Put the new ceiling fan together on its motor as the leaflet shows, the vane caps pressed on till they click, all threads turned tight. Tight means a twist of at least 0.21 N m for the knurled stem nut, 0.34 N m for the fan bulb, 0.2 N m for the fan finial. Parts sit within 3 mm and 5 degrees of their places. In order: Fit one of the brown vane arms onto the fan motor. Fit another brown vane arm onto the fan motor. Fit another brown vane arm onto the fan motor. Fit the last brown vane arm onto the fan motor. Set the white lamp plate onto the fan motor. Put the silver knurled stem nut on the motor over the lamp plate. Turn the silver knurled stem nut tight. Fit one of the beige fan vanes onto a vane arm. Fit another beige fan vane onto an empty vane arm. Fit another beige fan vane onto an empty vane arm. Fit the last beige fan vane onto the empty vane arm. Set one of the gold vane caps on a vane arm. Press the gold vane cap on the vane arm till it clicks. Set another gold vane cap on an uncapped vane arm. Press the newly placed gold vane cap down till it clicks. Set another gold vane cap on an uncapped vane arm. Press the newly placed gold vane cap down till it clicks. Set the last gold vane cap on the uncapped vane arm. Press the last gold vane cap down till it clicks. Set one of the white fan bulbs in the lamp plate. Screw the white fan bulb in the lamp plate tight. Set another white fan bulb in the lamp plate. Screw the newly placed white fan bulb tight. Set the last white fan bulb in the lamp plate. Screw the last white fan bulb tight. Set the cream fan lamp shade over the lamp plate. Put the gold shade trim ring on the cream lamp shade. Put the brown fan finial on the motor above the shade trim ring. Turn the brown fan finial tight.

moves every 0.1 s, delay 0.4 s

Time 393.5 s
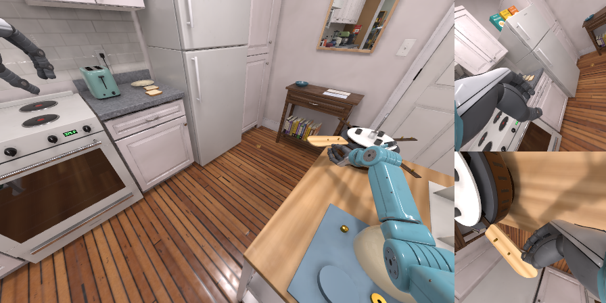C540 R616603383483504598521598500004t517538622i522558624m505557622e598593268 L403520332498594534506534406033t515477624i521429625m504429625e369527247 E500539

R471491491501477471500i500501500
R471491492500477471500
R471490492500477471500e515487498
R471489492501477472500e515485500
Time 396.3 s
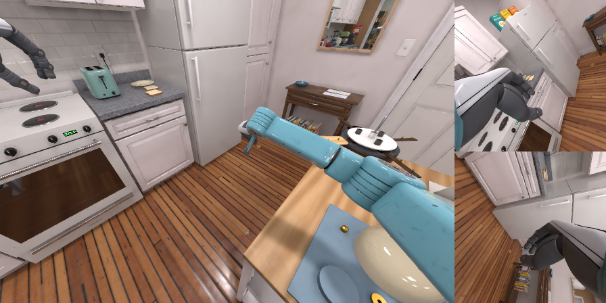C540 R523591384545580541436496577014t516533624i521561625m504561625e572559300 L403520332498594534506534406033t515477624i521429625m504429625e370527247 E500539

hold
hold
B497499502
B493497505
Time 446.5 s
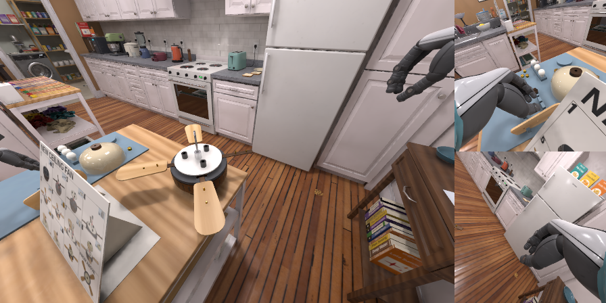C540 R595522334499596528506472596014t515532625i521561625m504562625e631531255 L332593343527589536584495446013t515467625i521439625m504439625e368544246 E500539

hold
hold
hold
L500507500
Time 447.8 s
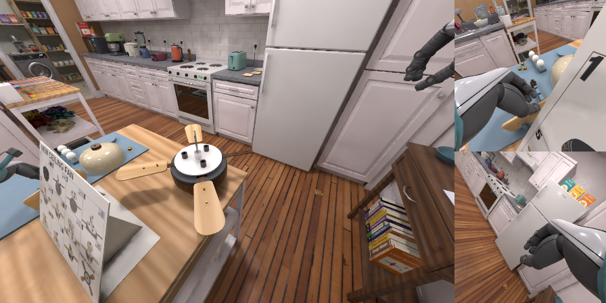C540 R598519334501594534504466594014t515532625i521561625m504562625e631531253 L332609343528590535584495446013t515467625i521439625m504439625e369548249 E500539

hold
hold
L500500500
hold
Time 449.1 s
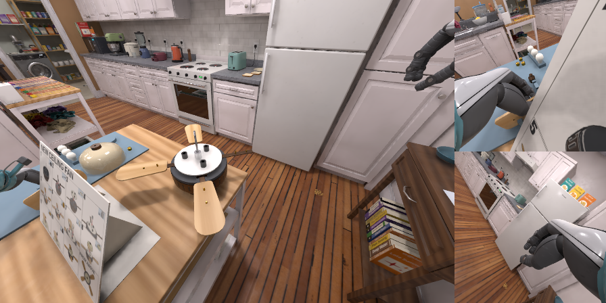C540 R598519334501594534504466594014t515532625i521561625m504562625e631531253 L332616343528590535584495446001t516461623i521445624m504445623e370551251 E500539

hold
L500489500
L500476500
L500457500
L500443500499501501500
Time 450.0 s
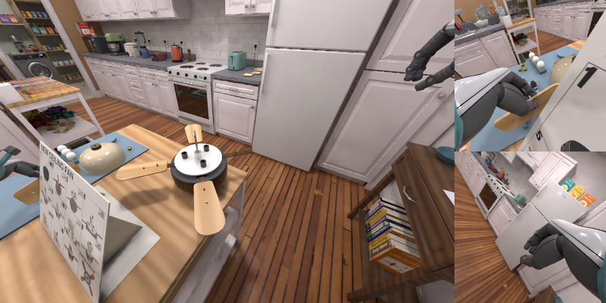C540 R598519334501594534504466594014t515532625i521561625m504562625e631531253 L332599343527590534584495446000t517460623i522445624m504446621e368546247 E500539

L503448503488519520500
R500500500 L503450502488519520500
L503450502487519520500
L504450502487519520500
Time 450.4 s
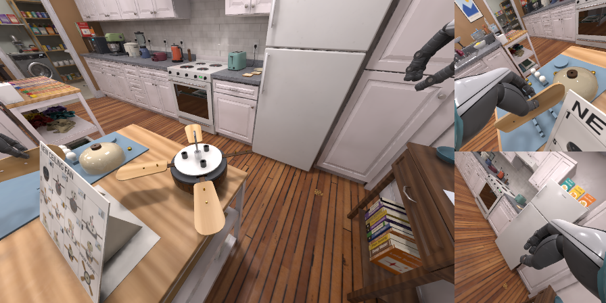C540 R598519334501594534504466594014t515532625i521561625m504562625e631531253 L332577343515597521574503433000t517460623i522445624m504446621e368541248 E500539

L504451502488519521500
L505452502488519521500
L508455506487520521500e517475517
L514462512486521522500e518474518
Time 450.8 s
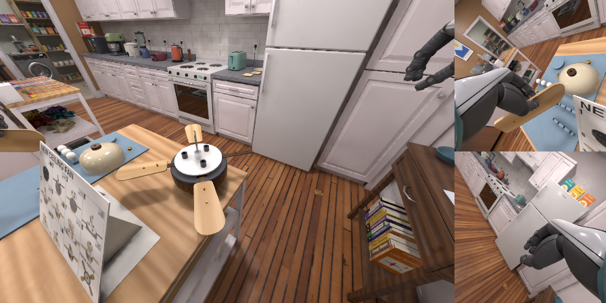C540 R598519334501594534504466594014t515532625i521561625m504562625e631531253 L332553344485599500547507412000t517460623i522445624m504446621e373531258 E500539

L523474520486521522500e518483518
L530487527486520522500
L535497532486520521500
L539502532486520520500
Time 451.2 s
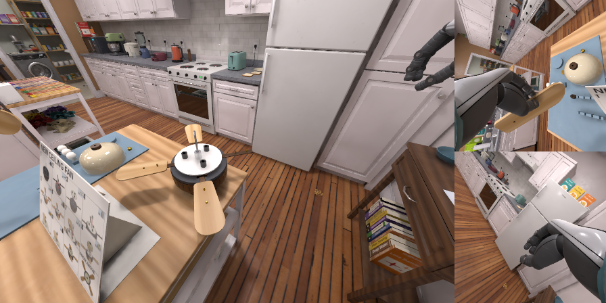C540 R598520334501594534504466594014t515532625i521561625m504562625e631531253 L334534346454588491518499402000t517460623i522445624m504446621e380521266 E500539

L542503521485520520500
L544503507485520521500
L544503490485520521500e489501488
L543503478486519519500
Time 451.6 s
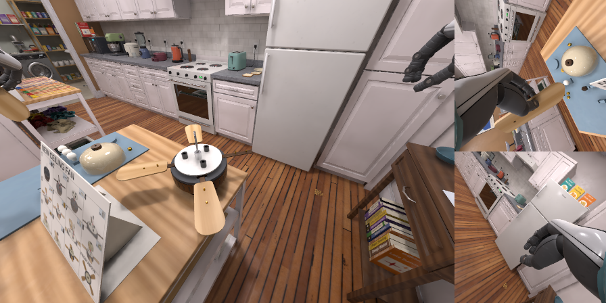C540 R598520334501594534504466594014t515532625i521561625m504562625e631532253 L348530359427567492492480402000t517460623i522445624m504446621e387519275 E500539

L542502471486519518500
L542502469485519518500
L542502469485518518500
L541502470485518518500
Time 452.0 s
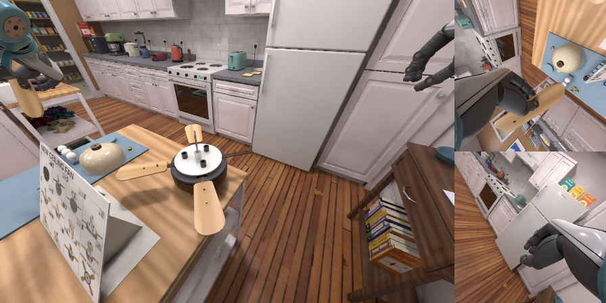C540 R598520334501594534504466594014t515532625i521561625m504562625e631531253 L366530357409541505475454415000t517460623i522445624m504446621e384520271 E500539

L541502469485518518500
L541502469485518518500e501492497
L541501469485518518500e504488499
L539503469484518518500
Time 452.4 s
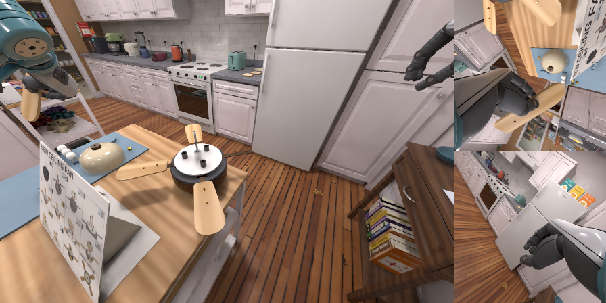C540 R598519334501594534504466594014t515532625i521561625m504562625e631531253 L384530345405518525470429436000t517460623i522445624m504446621e381520267 E500539

L535510472483519518500e506487500
L529519477483520519500e506484497
L517529484483519519500e502489495
L507536491484517517500
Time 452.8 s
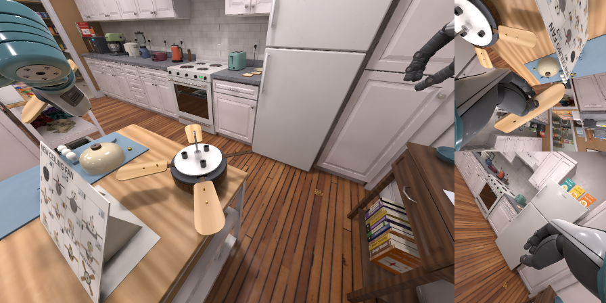C540 R598520334501594534504466594014t515532625i521561625m504562625e631531254 L400530335411503546476412458000t517460623i522445624m504446621e381517266 E500539

L501533496488513512500
L499523499492508507500
L500511500496504503500
hold
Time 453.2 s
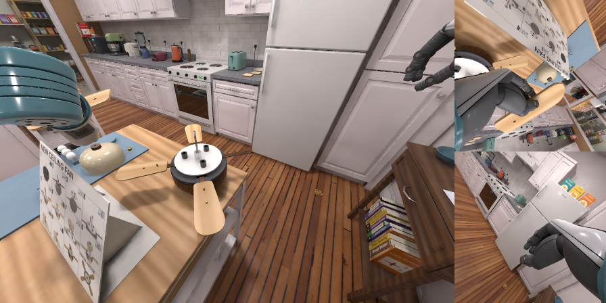C540 R598520334501594534504466594014t515532625i521561625m504562625e631531254 L411541327431494572497401489000t517460623i522445624m504446621e382513265 E500539

L500500500500500500500
hold
hold
B501498502
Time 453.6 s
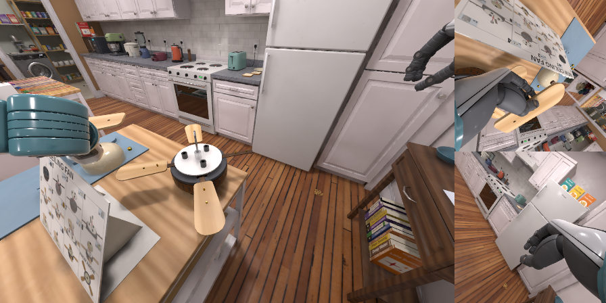C540 R598520334501594534504466594014t515532625i521561625m504562625e631531253 L411548327437495578504400497000t517460623i522445624m504446621e381515265 E500539

B502493507
B504488512
B506483516
B508478520
L500500500 B510474525
B512470529
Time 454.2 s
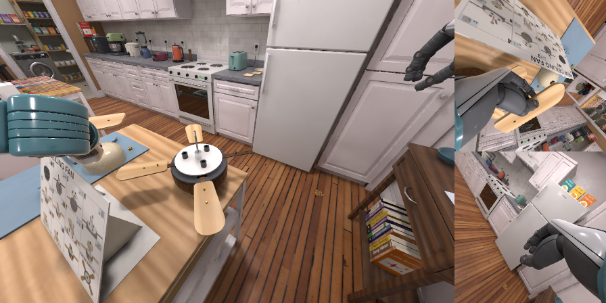C540 R598519334501594534504466594014t515532625i521561625m504562625e632531254 L411548327437495577503400496000t517460623i522445624m504446621e382516265 E500539

B513465533
B515461537
B517458541
B518454545
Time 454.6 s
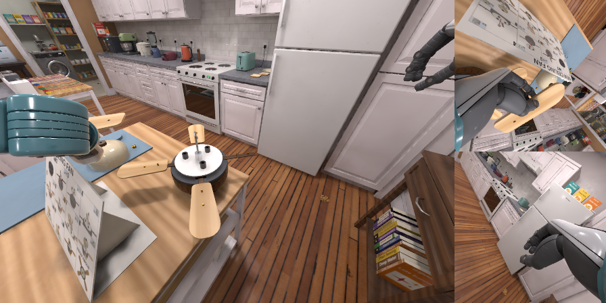C540 R598519334501594534504466594014t515532625i521561625m504562625e633531256 L411548327437495577503400496000t517460623i522445624m504446621e382516264 E500539

B519450548
B521447551
B523445554
B524442556
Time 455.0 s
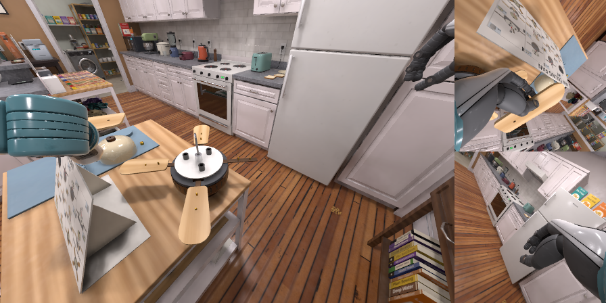C540 R598519334501594534504466594014t515532625i521561625m504562625e633531257 L411548327437495577504400496000t517460623i522445624m504446621e383516264 E500539

B525440559
B525438561
B526436562
B527435563
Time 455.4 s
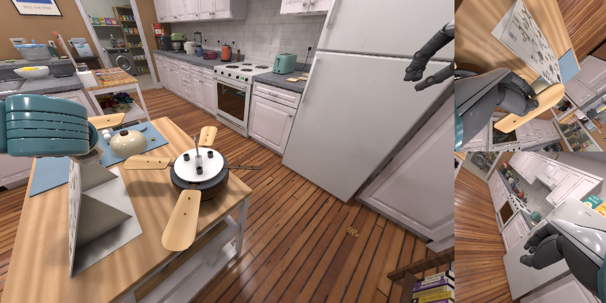C540 R598520334501594534504466594014t515532625i521561625m504562625e633531258 L411548327437495578504400496000t517460623i522445624m504446621e383516263 E500539

B528434564
B528433565
B528433566
B528433566
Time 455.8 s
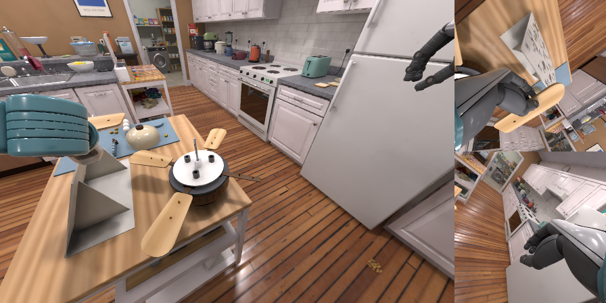C540 R598519334501594534504466594014t515532625i521561625m504562625e634531258 L411548327437495578504400496000t517460623i522445624m504446621e383516263 E500539

B528433565
B528434564
B527435564
B526436563
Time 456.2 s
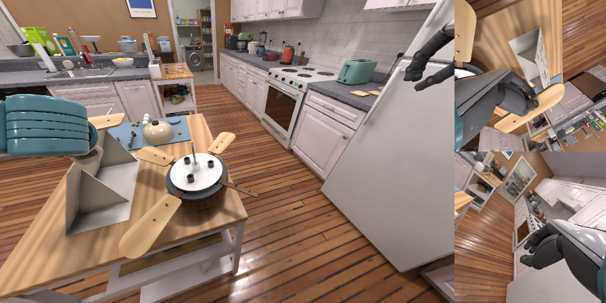C540 R598520334501594534504466594014t515532625i521561625m504562625e634531258 L411548327437495578504400496000t517460623i522445624m504446621e383516263 E500539

B526438561
B525440558
B523442556
B522444554
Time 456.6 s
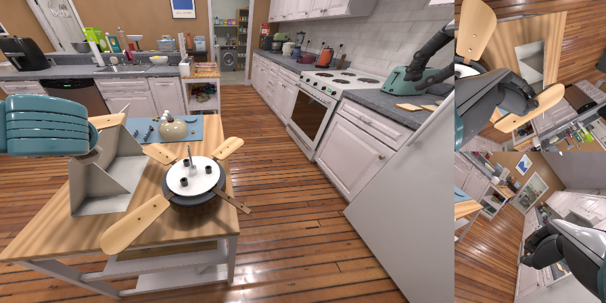C540 R598520334501594534504466594014t515532625i521561625m504562625e633531258 L411548327437495578504400496000t517460623i522445624m504446621e383516263 E500539

B521447551
B520451548
B518454545
B517457541
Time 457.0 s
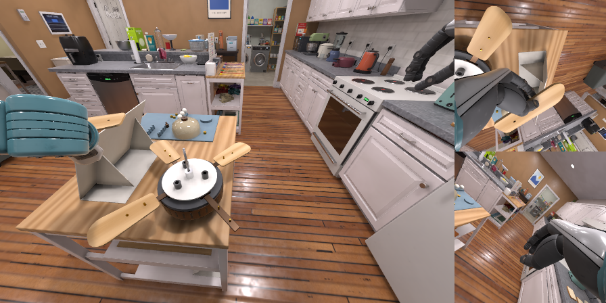C540 R598520334501594534504466594014t515532625i521561625m504562625e633531257 L411548327437495577504400496000t517460623i522445624m504446621e383516263 E500539

B515461537
B513466533
B511470529
B510474525
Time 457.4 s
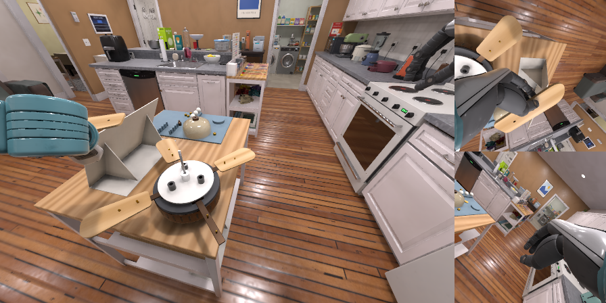C540 R598520334501594534504466594014t515532625i521561625m504562625e633531256 L411548327437495577504400496000t517460623i522445624m504446621e383516264 E500539

B508478521
B506483516
B504488512
B503493507
